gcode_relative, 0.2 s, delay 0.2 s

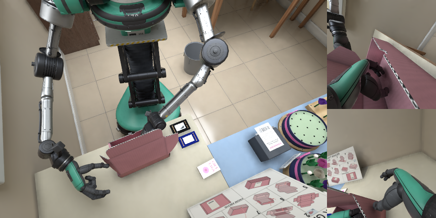R 625 -186 903, 3 84 -54, 100 -3 1, 75, tips 12 6 125, 24 96 125, 6 96 126, -10 40 66, -21 39 60. L 552 -75 780, 51 -1 -86, -11 99 -8, 40, tips 15 -19 124, 24 -73 125, 6 -74 126, -10 -40 67, -21 -39 59. Base. Camera 715 7 1605, -43 8 -90, 17 99 1

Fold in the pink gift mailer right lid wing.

T1 G91 G1 X0.0 Y0.0 Z0.0 A0.0 B0.0 C0.0 S94.6
T1 M100 (thumb) 2.0 -3.0 -0.4
T2 G91 G1 X0.0 Y0.0 Z0.0 A0.0 B0.0 C0.0 S47.9
